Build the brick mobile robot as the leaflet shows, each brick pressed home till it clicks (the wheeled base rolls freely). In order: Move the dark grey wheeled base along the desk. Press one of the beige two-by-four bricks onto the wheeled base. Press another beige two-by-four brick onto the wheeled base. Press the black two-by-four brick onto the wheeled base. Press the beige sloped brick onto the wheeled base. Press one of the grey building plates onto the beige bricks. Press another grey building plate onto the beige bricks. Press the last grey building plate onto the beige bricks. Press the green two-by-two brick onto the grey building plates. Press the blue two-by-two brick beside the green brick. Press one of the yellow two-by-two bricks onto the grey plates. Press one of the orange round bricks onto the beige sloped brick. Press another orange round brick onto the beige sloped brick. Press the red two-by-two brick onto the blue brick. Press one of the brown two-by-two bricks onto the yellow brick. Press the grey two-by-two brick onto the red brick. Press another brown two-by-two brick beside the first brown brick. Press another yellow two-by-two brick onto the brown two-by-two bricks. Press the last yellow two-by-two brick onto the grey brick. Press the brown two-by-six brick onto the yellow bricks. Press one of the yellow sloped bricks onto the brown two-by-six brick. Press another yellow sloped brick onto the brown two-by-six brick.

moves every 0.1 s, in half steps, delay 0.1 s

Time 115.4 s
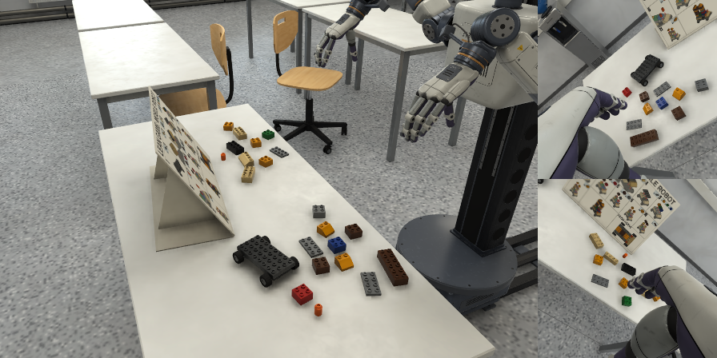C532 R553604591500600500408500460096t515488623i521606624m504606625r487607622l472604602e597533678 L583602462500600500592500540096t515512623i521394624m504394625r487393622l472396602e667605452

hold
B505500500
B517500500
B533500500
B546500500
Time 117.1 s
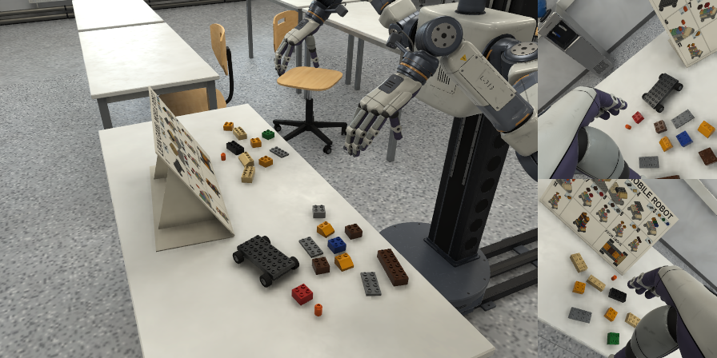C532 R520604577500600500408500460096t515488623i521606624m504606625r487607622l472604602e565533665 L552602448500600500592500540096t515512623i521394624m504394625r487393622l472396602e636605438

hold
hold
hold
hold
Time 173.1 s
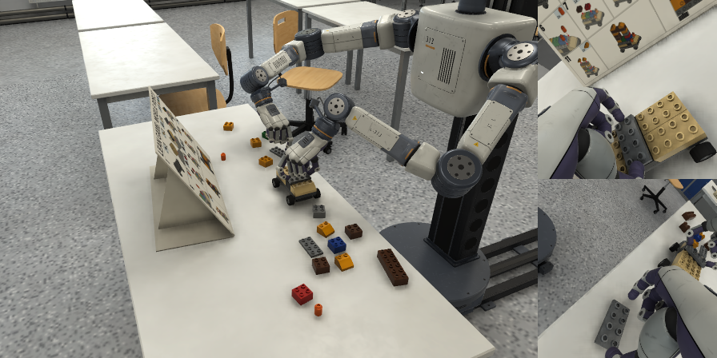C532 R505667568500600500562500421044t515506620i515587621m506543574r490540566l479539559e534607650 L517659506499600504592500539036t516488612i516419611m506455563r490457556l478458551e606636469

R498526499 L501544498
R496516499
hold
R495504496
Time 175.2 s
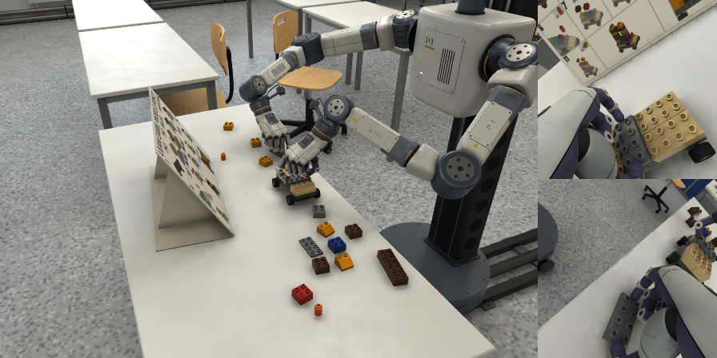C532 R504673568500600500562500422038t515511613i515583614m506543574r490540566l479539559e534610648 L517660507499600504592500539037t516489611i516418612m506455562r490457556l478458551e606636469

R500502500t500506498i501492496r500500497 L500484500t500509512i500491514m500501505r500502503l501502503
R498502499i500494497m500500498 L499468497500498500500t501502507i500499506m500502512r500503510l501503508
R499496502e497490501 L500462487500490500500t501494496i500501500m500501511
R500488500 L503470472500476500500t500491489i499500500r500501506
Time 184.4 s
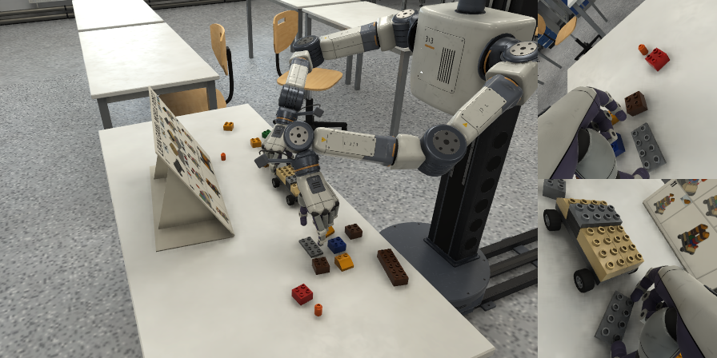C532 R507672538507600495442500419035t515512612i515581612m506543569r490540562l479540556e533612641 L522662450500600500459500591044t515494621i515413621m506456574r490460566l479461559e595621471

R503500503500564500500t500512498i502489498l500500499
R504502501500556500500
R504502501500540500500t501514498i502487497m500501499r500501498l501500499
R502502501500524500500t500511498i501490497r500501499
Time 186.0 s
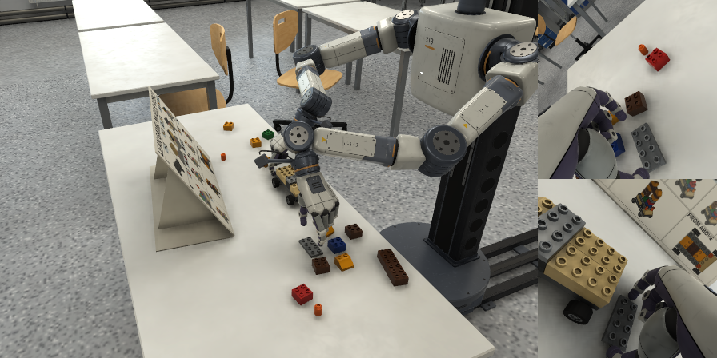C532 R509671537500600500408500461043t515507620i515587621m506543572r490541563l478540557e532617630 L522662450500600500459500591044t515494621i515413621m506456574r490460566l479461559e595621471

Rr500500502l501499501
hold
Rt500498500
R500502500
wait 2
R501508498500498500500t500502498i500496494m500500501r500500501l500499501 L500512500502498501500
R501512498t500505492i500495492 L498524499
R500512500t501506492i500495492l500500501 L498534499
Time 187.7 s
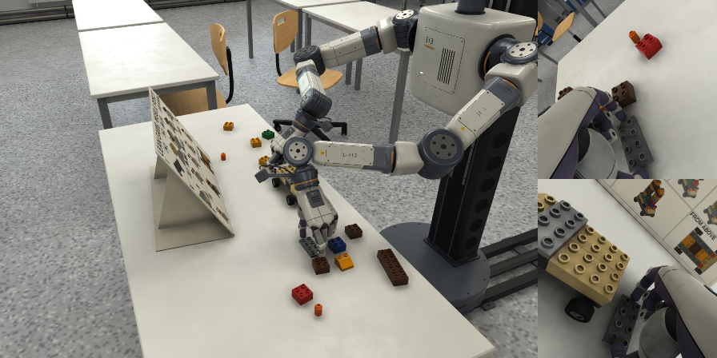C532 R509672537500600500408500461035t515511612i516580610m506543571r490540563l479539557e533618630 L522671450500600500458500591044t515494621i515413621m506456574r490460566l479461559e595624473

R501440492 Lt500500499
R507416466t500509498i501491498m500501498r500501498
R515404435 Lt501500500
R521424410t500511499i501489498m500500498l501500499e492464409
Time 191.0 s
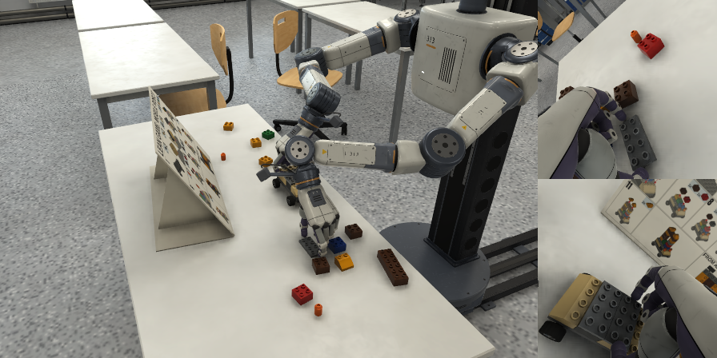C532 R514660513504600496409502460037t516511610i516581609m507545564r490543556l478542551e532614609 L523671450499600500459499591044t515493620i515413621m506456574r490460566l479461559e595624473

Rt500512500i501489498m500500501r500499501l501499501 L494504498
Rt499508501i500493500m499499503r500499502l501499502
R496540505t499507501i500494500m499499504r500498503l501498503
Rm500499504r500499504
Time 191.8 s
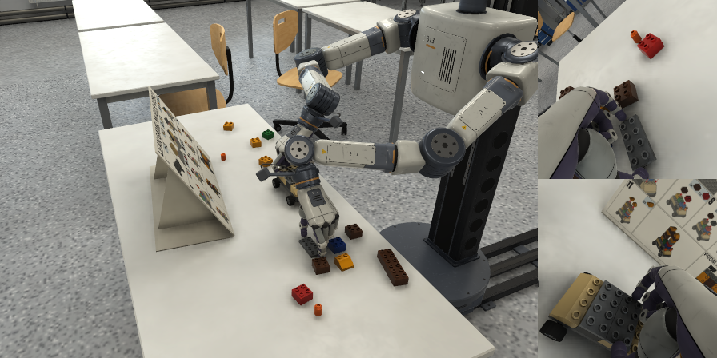C532 R514661514504600496409502459036t516511609i515581608m506544569r490541561l479540555e532614609 L523671450499600500459499591044t515493620i515413621m506456574r490460566l479461559e595624473

R497520501502500501500 L495510496t500499498i500502496
R498504499500500500500t500505501i501495500m500500501r500500501 L494514498t500495492i500505493
R498500499t500501500i500498500r500500501e497492503 L496514499i500505493
R500500500t500499501i500501501m500500499r500500499 Lt501496493i501505493
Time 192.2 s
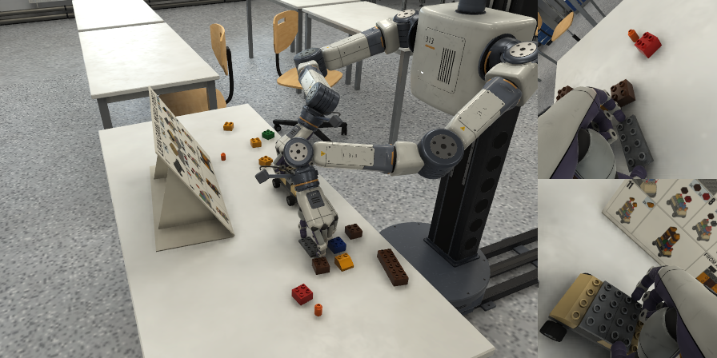C532 R514660513505600496409502459036t516511611i515581609m506544569r490541562l478540556e532614610 L522672450500600501459499591039t515490616i515416615m506456574r490460566l479461559e595625473

R500500500t498497503i499504505m500500499r500500499 Lt501496503i501505502m500500499r500500499
R500496500499500502500t499494506i500505507 L500498500i501504503m500500498r500500498l500500498
R500484500t499490512i500507514m500500503r500500502l500500501 Lt500494499i500505498m500500497
R497470501t501495511i501503511m500500504r500499503l500499502 L500502500t500494496i500506496r500499498
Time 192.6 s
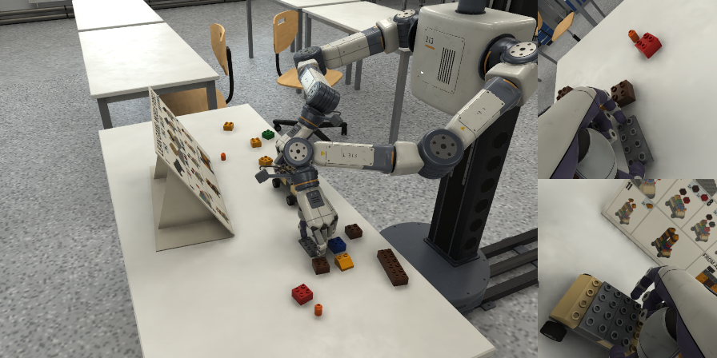C532 R514659514504600495409502459044t515506615i515586616m506544569r490541561l478540556e531613610 L522672450499600500458499591035t515488616i515419615m506456573r490460565l478461558e595625473

R496466513500506500500t501499506i500500506m500500504l501499503 L501498498t500494496i501506496m500500498r500499498l501499498
R491468533500514500500t502502502i500500502m500500503r500499503 L500488500t500493498i501507498m500500498r500499498
R485480567502528501500t500501500 L499472502t500492498m500500498r500500498
R479488598502540501500e493494561 L498460506498504499500t500491498i501508498m500500498l500500499
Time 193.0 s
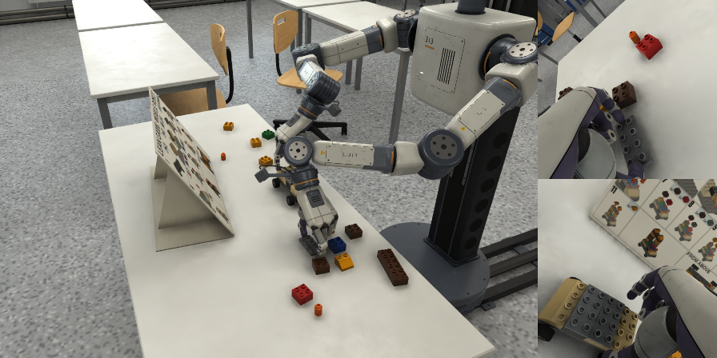C532 R513653518503600495406501466048t516503625i515590625m506544574r490540565l479539559e530610612 L522670450500600501459499591035t515488612i515419612m506456570r490459562l479460556e595624473

R473496622502548501500t499500500e496496577 L496456526498516499500
R470500631502554501500e501500580 L492458552500532500500t501489499i501510498m500500499r500499498l500500499
R469504635504556499500e505502582 L486456584500554500500
R470508633504554499500e509502576 L483454606500570500500t501487498i502512497m500500498l500500499
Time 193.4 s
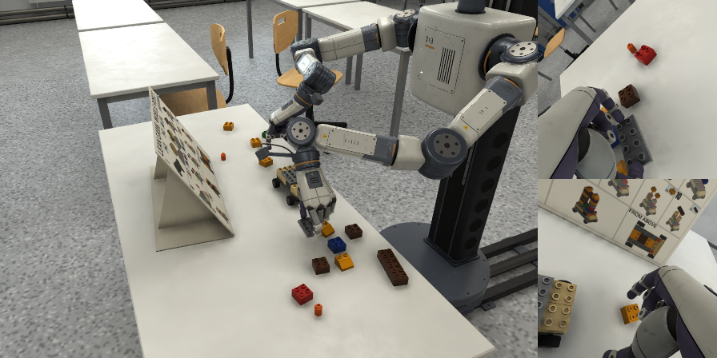C532 R507652544501600495400501501049t515503625i515590626m506544574r490540566l479539559e530610627 L521661457499600500474500597035t515488612i515419612m506456568r490459560l479460555e596623471

R470510633504554499500e513502576 L479454624501580498500e502496492
R469512635504556499500e517502577 L478456632501584498500t501486497i502513496r500500499l500499499e496490499
R470514633504556499500e520502574 L477460636500586500500e490490505
R469516629504554499500e522500568 L475466637502588501500t501484497i502514496m500499499r500500499l500499499e487490508
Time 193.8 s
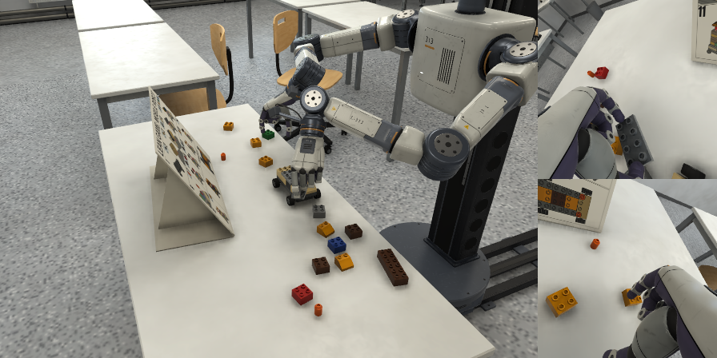C532 R501654572500600497408501540048t515503625i515590626m506544574r490540566l479539559e533610644 L517651484500600499532500595035t516488612i516419612m506456567r490458559l478459554e597623469

R474518612503546499500e521500559 L476474631502586501500e486490512
R479518592503538499500 L479484624502580501500t500482497i502516496m500500498r500499498l501500499e484494516
R485520567503528499500 L482498608502570501500e486500518
R490520543503518499500 L483512585502554501500t501481496i502517495m500500499l500500499e491504516
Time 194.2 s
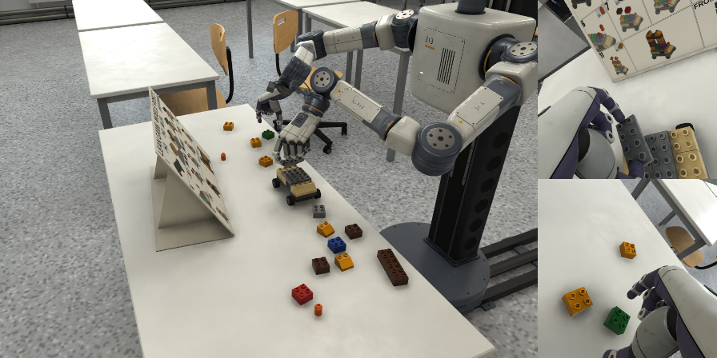C532 R496657594500600499426501567048t515503625i515590626m506544574r490540566l479539559e538610657 L513647511500600499580500560035t516488613i516419612m506456565r490458558l478459553e594621472

R495514522 L488530555502536501500
R498506508502504501500 L493542527502518501500t501479495i502519494m500499499r500500499l500500499
L497544510
R501500498500500500500 L497536501502502501500
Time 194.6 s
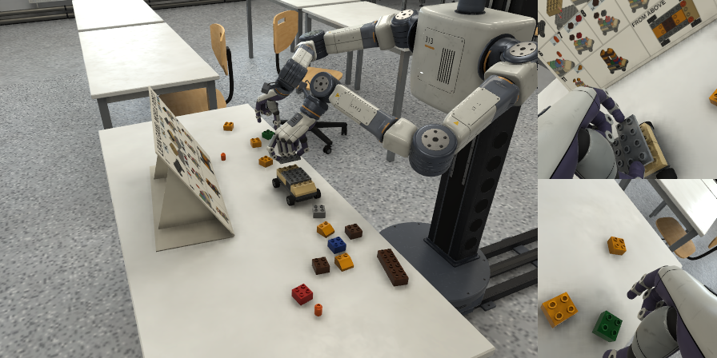C532 R495660598500600500430500571048t515503625i515590626m506544574r490540566l479539559e539610659 L511653521500600500592500540036t516488613i515419612m506455564r490458557l478459552e593623475

L499520497
hold
hold
hold
Ri500501500m500500501 L500500500
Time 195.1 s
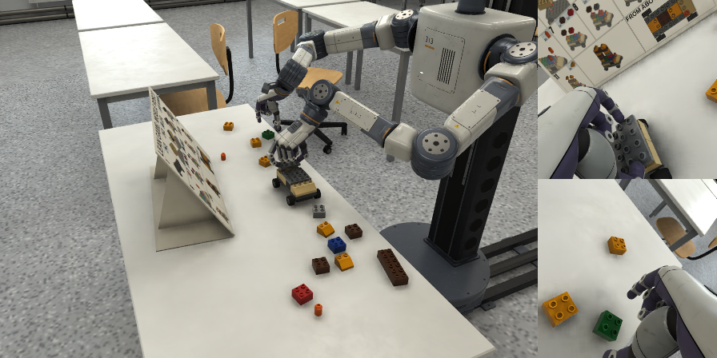C532 R495659598500600500430500571048t515503625i515590626m506544574r490540566l479539559e539611659 L511657521500600500592500540036t516488613i515419612m506455564r490458557l478459551e594625475

Rt500496500i502505500m499501512
Rt500491500i505510500m499510532
Rt500487499i506509500m499539546
Rt500489498i507510498m501559536
Rm501544517
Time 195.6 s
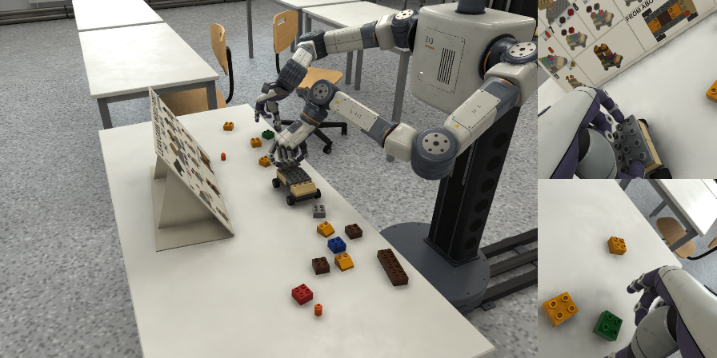C532 R495659598500600500430500571068t515494625i520600626m505555609r490540566l479539559e539611659 L511657521500600500592500540036t516488613i515419612m506455564r490458557l478459551e594625475

Ri502504499m501525501
Rm501510499
hold
Rm500503500
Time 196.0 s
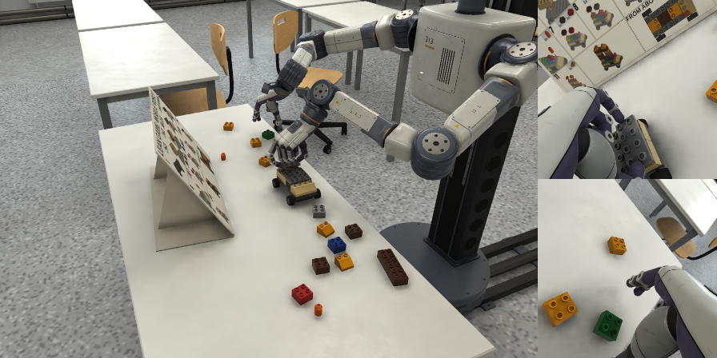C532 R495659598500600500430500571096t515488623i524606624m506603625r490540566l479539559e539611659 L511657521500600500592500540036t516488613i515419612m506455564r490458557l478459551e594625475

hold
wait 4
R501498498t500511501i500492501m500491500 L503502499503500499500
R499496497t500509503i500497501m500498501 L505506497505502497500
Rt500518503i500494502m500493501r500500498l500500499 L503506497
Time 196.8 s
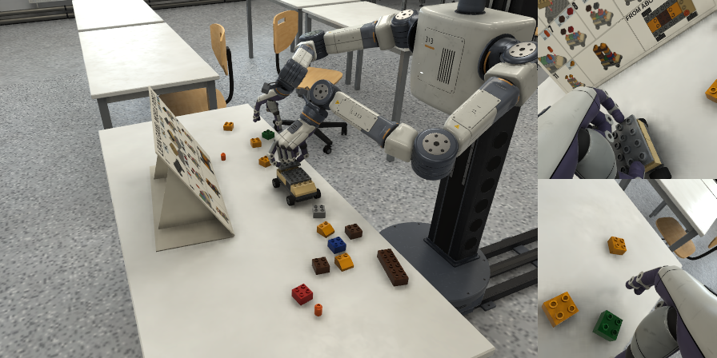C532 R495659598500600500430500571092t515494624i523601625m506601625r490540566l479539559e539611659 L511657521501600502592499540036t516488613i515419612m506455564r490458557l478459551e594625475

R500498500t500503500i500495500m500495500r499500500l500500501 L499506496
R500498500i500496500m500497500l500500501 L498506499
Rm500497500r500500501 L498506499
R500498500t499500500 L500504500
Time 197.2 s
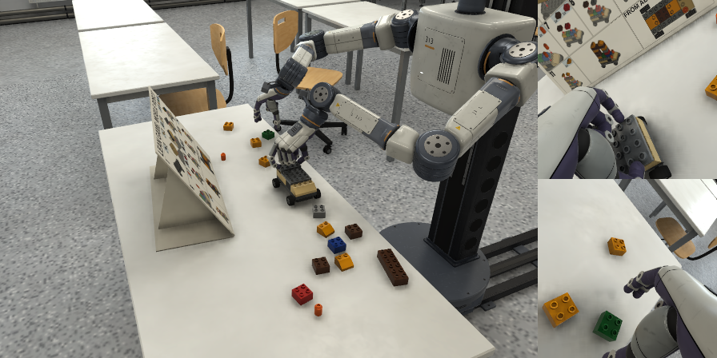C532 R495659598500600500430500571082t515500625i523596626m506597626r490540566l479539560e539610659 L511658521501600503592498539036t516488613i515419612m506455564r490458557l478459551e595626474

Rt500512501i500495501m500493500r500500498l500500498
Rt500499500i500498500m500499500r500500501l500500499
Rt500504500i500498500m500498499r500501500
R500502500t500501499i500498499m500495499r500500501l500500501 L500502500t499479495m500500499r499499499l500499499
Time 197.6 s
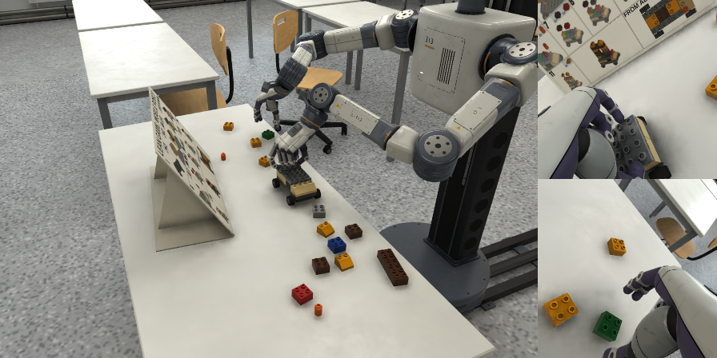C532 R495658598500600500430500571075t515503625i524594626m506593626r490540565l478539559e539610659 L511659520501600503592498539036t516488613i515419612m506455564r490458557l478459551e595626474

R500512500t500508499i500491499m500488499 L500508500
R502522501t500509499i500490499m500488500 L500516500
R500534500t500510500i500488500m500489501 L500524500
R500540500t500504500i500493500m500495500 L501534498501500498500
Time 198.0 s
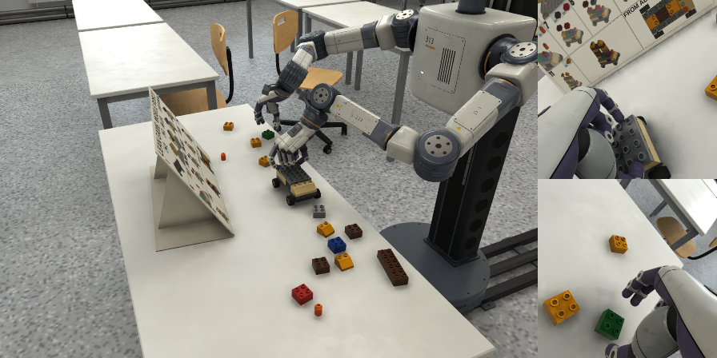C532 R496661598500600500430500571056t515512624i523585625m506581625r490540566l478539560e539611659 L511659521500600503592499539036t515488612i515419612m506455563r490457556l478458551e595626474

R498536499t500503500i500495500m500496500 L501540498
R496526499t500503500i500496500 L501544498t501479496
R496518499i500498500m500498500
Rt501511499i500494500m500494499r500500498l501500498 L501540496
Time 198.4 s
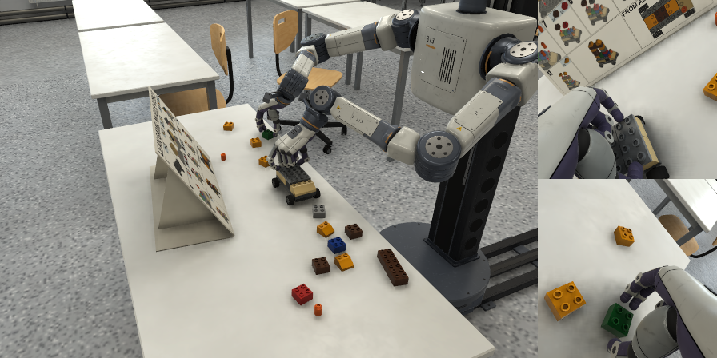C532 R496668598500600500430500571045t515517624i523577625m506576625r490540566l478539560e540614659 L511660521500600503592499539037t515488610i515419611m506455563r490457556l478458551e595627475

Rt500503500i500499500m500498500r500501500l501500500
Rt500498500m500502500r500500501
Rr500500501l500500501
Lt501482499i502517497
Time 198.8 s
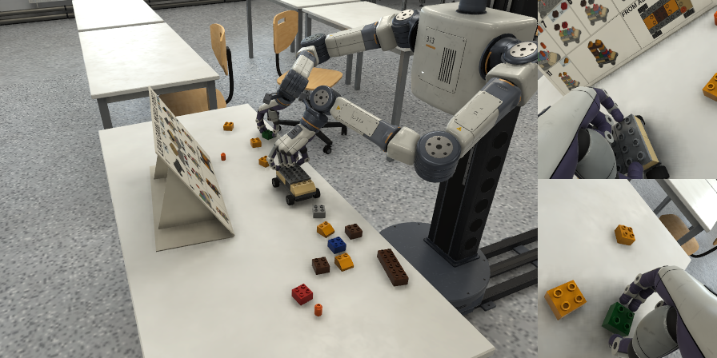C532 R496668598500600500430500571040t515520624i523576625m506575625r490540566l479539559e540614659 L511660521500600503592499539037t515489610i515419610m506455563r490457556l478458551e595628475

Lt501486500i502514498m500500501r500500501l501501501
Lt500490500i501510499m500501502r500501502l501501502
R492504498 Lt500494501i501506500m500501503r500501503
R490504497 Li501505500m500501504r500501503l501501503
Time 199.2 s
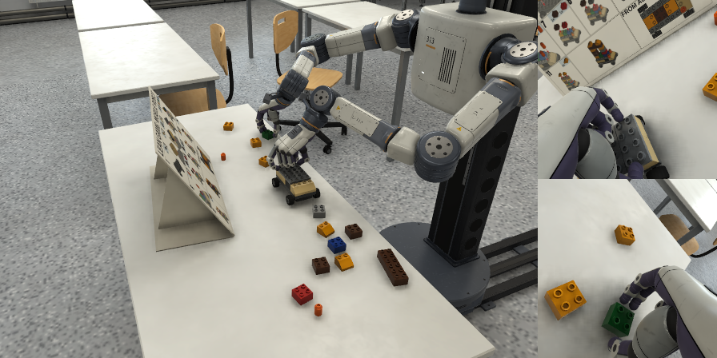C532 R496668598500600500430500571043t515518624i523576625m506576625r490540566l479539560e540614659 L511660521500600503592499539037t515489610i515419610m506455564r490458557l478459552e595628475

R491504495 Lm500501504r500501503
hold
Lm500500502r500501502l500501502
hold
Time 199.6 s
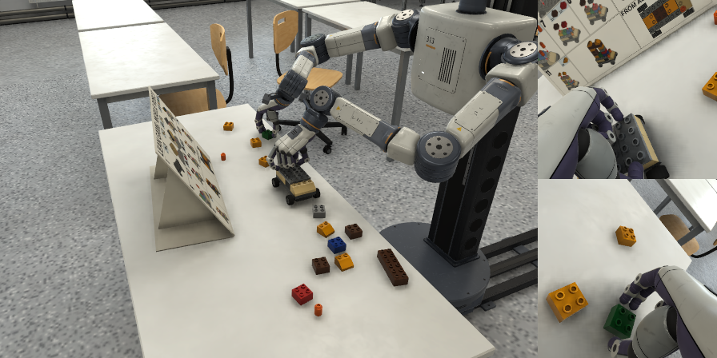C532 R495668598500600500430500571043t515518624i523576625m506576625r490540566l479539560e540614658 L511660521500600503592499539036t516489610i515418609m506457568r490459561l479460555e595628475

hold
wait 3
Rt500505500i500495500m500495500 L501518498501500498500m500500501
L500504500500500500500t499496501i500504501
Rt500505500 L498500499t500499500i500502500m500499500
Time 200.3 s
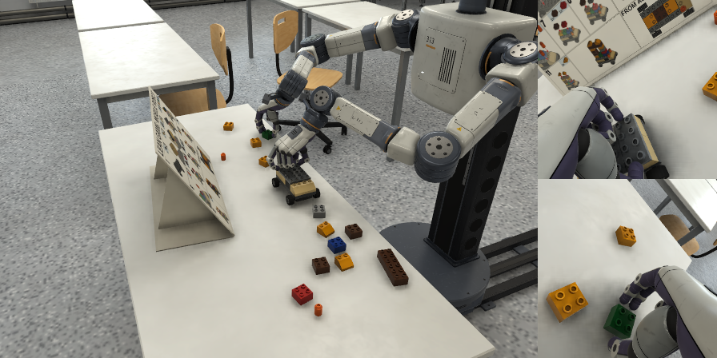C532 R495668598500600500430500571041t515519624i523575625m506575625r490540566l479539560e540614658 L511660521500600504592499539036t516488610i515418610m506456569r490459562l478461556e595628475

Rt500504500i500496500m500496500 L500500500t500501501i500499501m500500499
Rt500504500i500496500m500496500 L500500500t499502503i500496504
R500498500t500504500i500496500m500496500 L500496500t499506508i500495507
R500484500t500499500i500498500m500495500 L498484499t500510512i500491513m500500502r500500502l500500502
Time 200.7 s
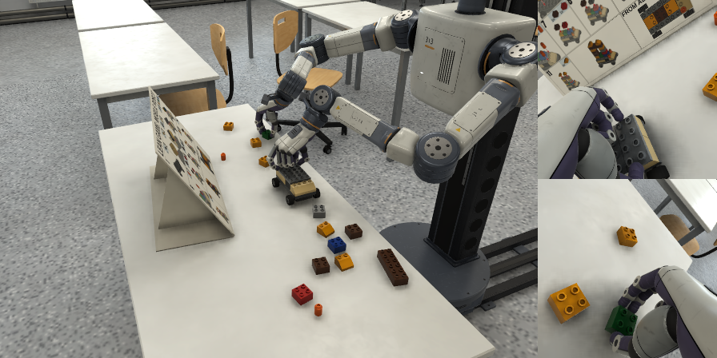C532 R495668598500600500430500571030t515524624i523569625m506569625r490540566l479539560e540614658 L511660521500600503592499539038t515490612i515417612m506456569r490459562l478461556e595628475

R501470496t501511497i500495499m500495498r500500499l500500499 L501468498t501505510i500494511m500500504e494480494
R505462478500492500500t502525492i499490497m500491496r500500497l500500497 L507464483t501500505i500498506m500500504r500500502
R510464455500480500500t503535487i498485495m499487494l501500497 L514468463t502499501m500500503r500500502l501500502
R518466418500466500500t503532488m499486494r500500497e478490457 L528478427500498500500t501500500r500500502
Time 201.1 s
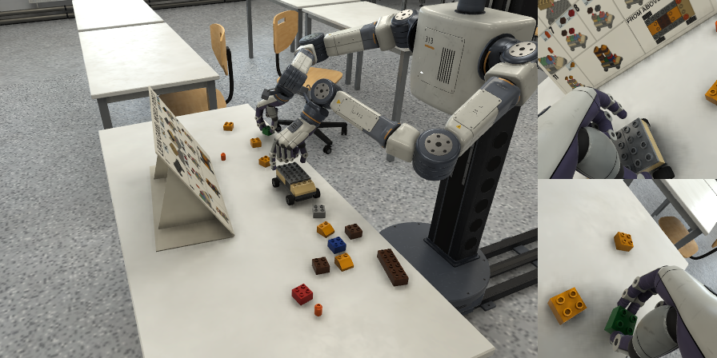C532 R495663596500600500428500570027t515526624i524567625m506567625r490540565l478539558e539613658 L511655520500600503592499539050t516497624i515408625m506456573r490459564l478461558e595625473

R526466388502456501500t503532488i498483495m499484494r500500497l501501498e472490438 L538488395
R529468371502448501500l501501498e472492426 L546498378498498499500t498500500
R531470365500444500500r500500497l500500498e475492421 L548502372498498499500
R531474365498444499500r500500497l500500498e480492420 L549506375498498499500
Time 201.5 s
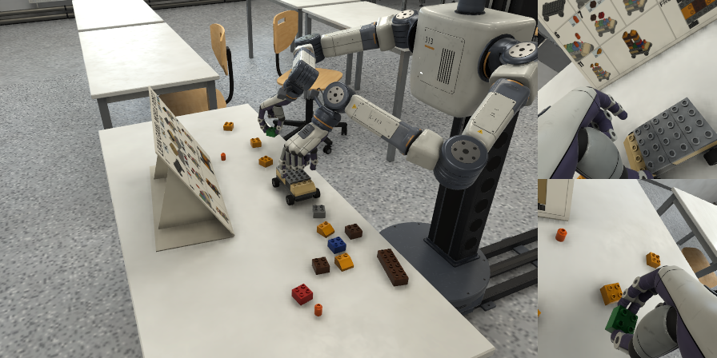C532 R500656575500600501411500545025t515527624i524567625m506567625r490540561l479540555e534611646 L518652500500600503592499540049t516497624i515409625m506456574r490459566l479461559e606623460

R531478365498444499500e483488415 L550508373498498499500
R532480363500444500500r500501498l500501498 L547512374498498499500
R532482363499444502500 L547516374
R532488369497446501500 L544518384498498499500
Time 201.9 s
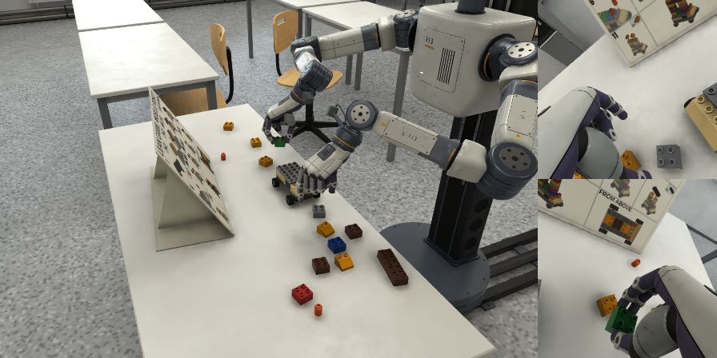C532 R506651546500600501400500505025t515526624i524567625m506567625r490540558l479540553e530608628 L528653473500600501591500541049t515496624i515409625m506456574r490459566l479461559e624621447

R529490379498450499500r499501498l500501499e501488425 L539520399e568482472
R522496400498458499500e503490438 L528522427
R516504423498468499500e505496451 L520524452500498500500
R510518455498480499500r500502499 L509516480
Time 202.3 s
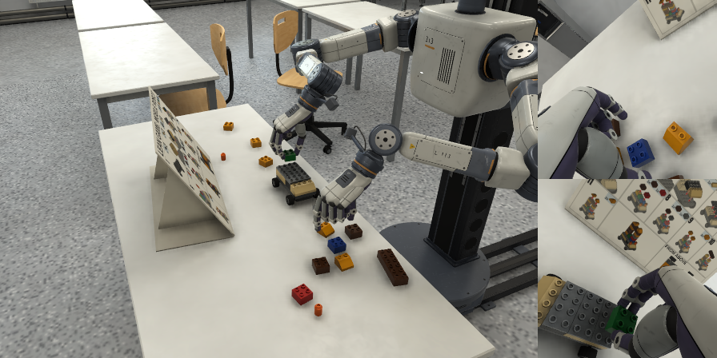C532 R512648521500600501405500470025t515526624i524567625m506567625r490541556l478541551e530606611 L536657452500600500591500542049t515496624i515409625m506456574r490459566l479461559e638618441

R504526480
R499520496
R500508500 L500500500
R500502500
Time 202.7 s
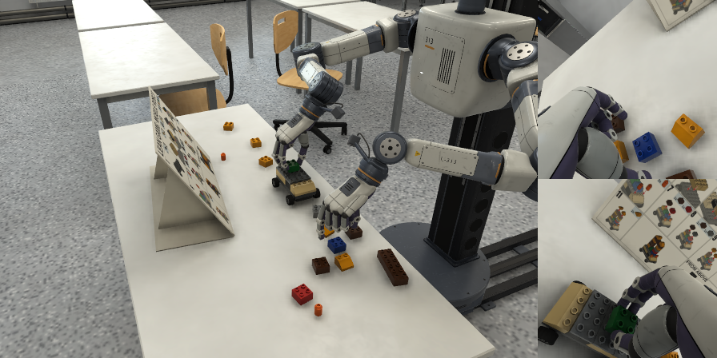C532 R513652514500600500408500461025t515526624i524567625m506567625r490543556l478542551e531608608 L537659449500600500590500543049t515496624i515409625m506456574r490459566l479461559e640618441

hold
hold
hold
R502498501
R503498503
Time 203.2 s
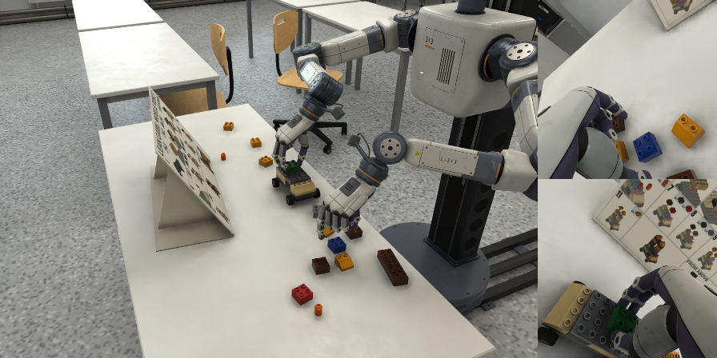C532 R513652514500600500408500461025t515526624i524567625m506567625r490543556l478542551e531608608 L537659449500600500590500543049t515496624i515409625m506456574r490459566l479461559e640618441

R503498503
hold
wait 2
Lt500501500i500499500m500500501
Lt500504500i502495500m499499513
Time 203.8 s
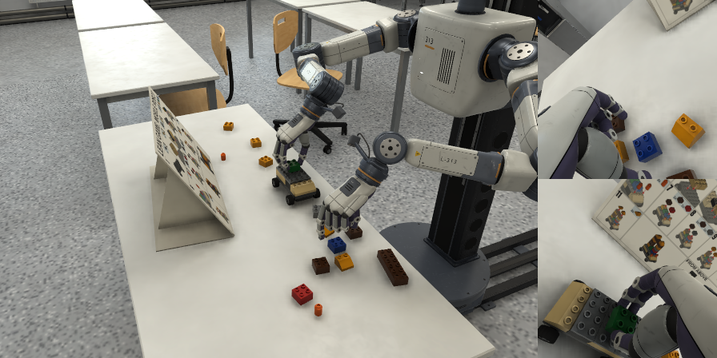C532 R514652515500600500408500461025t515526624i524567625m506567625r490543556l478542551e531608608 L537659449500600500590500543049t515497624i515409625m506456574r490459566l479461559e640618441

Lt500510500i506492500m498486535
Lt500513499i506491500m499456547
Lt500511499i506491499m501446535
Li504494499m502454514
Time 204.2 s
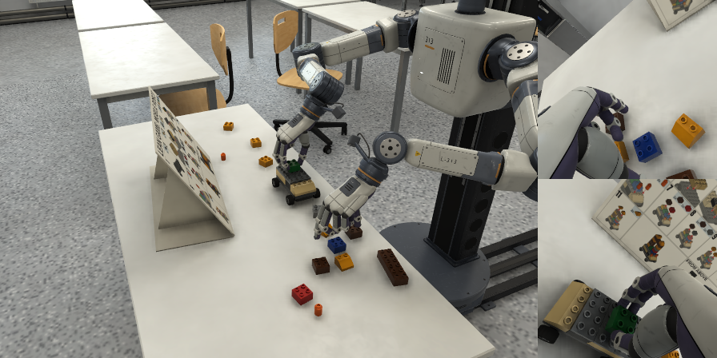C532 R514652515500600500408500461025t515526624i524567625m506567625r490543556l478542551e531608608 L537659449500600500590500543079t515508624i521399625m504429620r490459566l479461559e640618441

Lm502475501
hold
hold
hold
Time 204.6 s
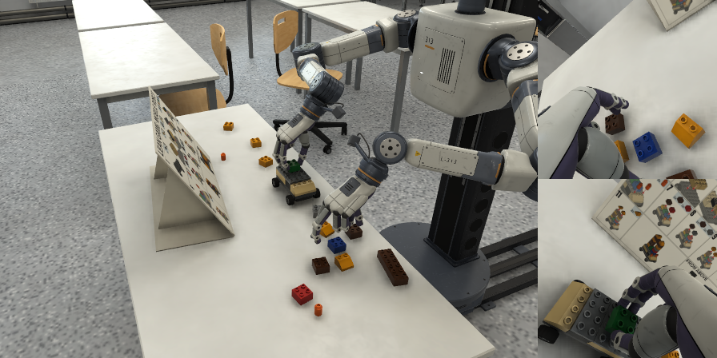C532 R514652515500600500408500461025t515526624i524567625m506567625r490543556l478542551e531608608 L537659449500600500590500543096t515512623i524395624m507394625r490459566l479461559e640618441

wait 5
R504500495500498500500 L499498502t500490502i500509501m500510500
R507500492500496500500 Li500512501m500512500
L498498499t500491501i500507500m500512500
R501502498 L500498500t500495500i500504500m500505500
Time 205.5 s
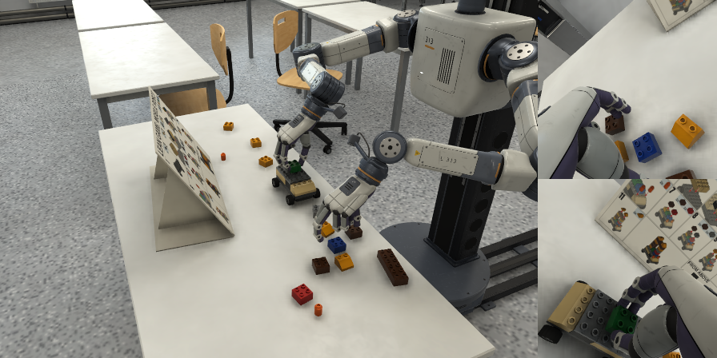C532 R514652513500600500408500460025t515526624i524567625m506567625r490543556l478542551e531608607 L537659449500600500590500543084t515503625i524405626m507404625r490459566l479461559e640618441

L500496500t500497500i500502500m500503500
R498504499 Lt500496500i500504500m500503500
R498506499 Lt500499500i500499500m500501500
R498506499 L500502500i500499500
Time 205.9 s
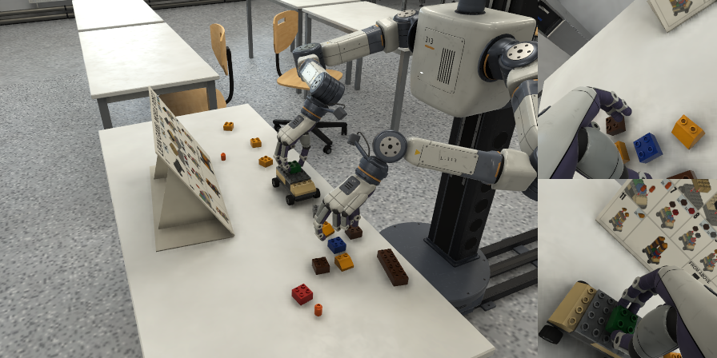C532 R514653513500600500408500460025t515526624i524567625m506567625r490543556l478542551e531609607 L537658449500600500590500543075t515498625i524408626m507409625r490459566l479461559e640618441

Li500499500
R500502500 Li500501500
hold
hold
R500506500 L500512500t500489500i500511500m500512500
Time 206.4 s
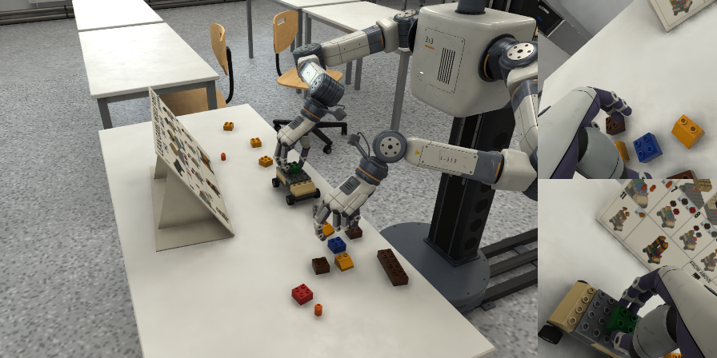C532 R514653513500600500408500460025t515526624i524567625m506567625r490543556l478542551e531609607 L537659449500600500590500543076t515499625i524408626m507408625r490459566l479461559e640618441

R500512500 L500522500500502500500
R500518500 L500534500500504500500t500489500i500511500m500512500
R500522500 L500538500t500491500i500504500m500505500
R497524501 L498536499t500497500i500505500m500504500
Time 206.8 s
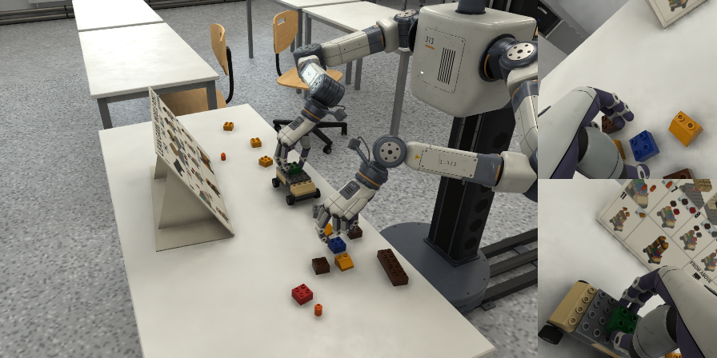C532 R514654513500600499408499460025t515526624i524567625m506567625r490543556l478542551e531610607 L537662449500600500591500541054t515488625i524419626m507420625r490459566l479461559e641619441

R497524501 L498526499t500498500i500504500
L498516499t500499500i500502500
Lt500491499i499504499m500505499r500500499l500500499
L497504497t500498500i500502500m500502500r500501500l500501500
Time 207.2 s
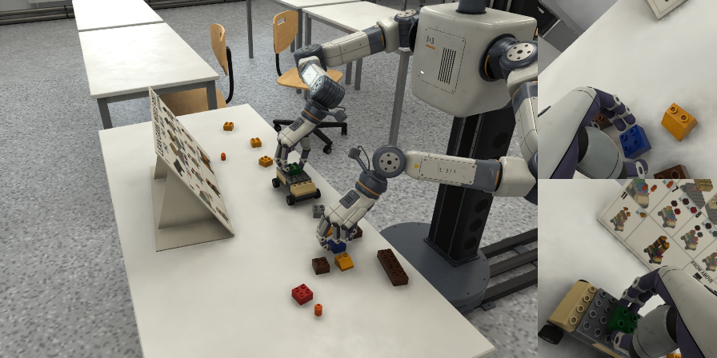C532 R514654513499600499409499460025t515526624i524567625m506567625r490543556l478542551e531610607 L538668450500600500591500541045t515484625i524423626m507424625r490459566l479461559e641622442

Li500501500m500499500r500500501l500500501
Li500499500r500500501l500500501
Li500499500
hold
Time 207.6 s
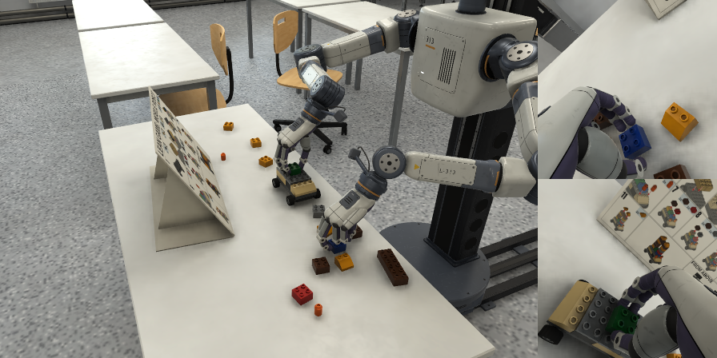C532 R514654513499600499409499460025t515526624i524567625m506567624r490543556l478542551e531610607 L538668450500600500591500541042t515482625i523425625m507424625r490460566l478461560e641622442

hold
L494504498
L492504498
L494504498
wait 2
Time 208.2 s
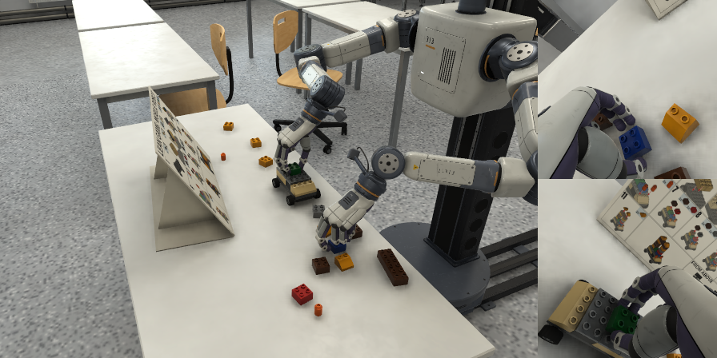C532 R514654513499600499409499460025t515526624i524567625m506567624r490543556l478542551e531610607 L537668449500600500591500541042t515482625i524424625m507424625r490460566l478461560e641622442

R499512502 Lt500494500i500505500m500505500
R500504500500500500500t502525492i498488497m500489496
R500502500t501509498i499496499m500496499 Lt500494500i500505500m500505500
R500500500t500499500i500501500m500501500 L498502499t500495500i500505500m500505500
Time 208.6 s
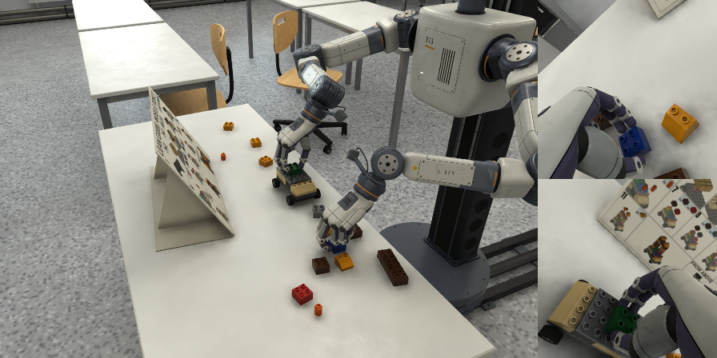C532 R514654513499600499409499460026t515526624i523567625m506567625r490543556l478542551e531610607 L537669449500600500591500541033t515477625i524429625m507428625r490460566l478461560e641622442

Rt500497500i501503500m500503500 Lt500495500i500505500m500505500
R498496499t500495500i500504500m500504500 L500498500t500500499i500501500m500505500
R498482499t500492500i500508500m500508500r500498504l500499502 L500484500t501488496i499505498m500504498r500500499l501500499
R499468502t500494500i500506500m500506500l500498505 L499468504t502474492i499511497m499509496r500500497l501500497
